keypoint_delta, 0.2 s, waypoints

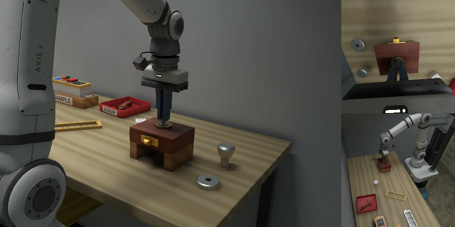R -8 273 820, 1 100 1, -83 0 55, 6. Camera 393, 1 31 95, 100 -4 0

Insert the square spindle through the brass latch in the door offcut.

R500500500495500504505500497
